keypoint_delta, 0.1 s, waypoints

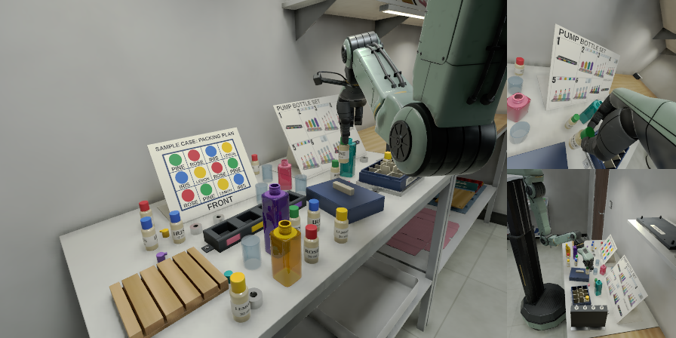R 263 195 798, -1 100 0, 26 1 96, 8, tips 20 37 149, 21 74 150, 8 54 76, -13 51 68. Base. Camera 378, -2 33 94, 100 7 0

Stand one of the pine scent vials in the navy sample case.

R571496529503500508499499492t501512497i502489497m500499500r500499500 B500500499
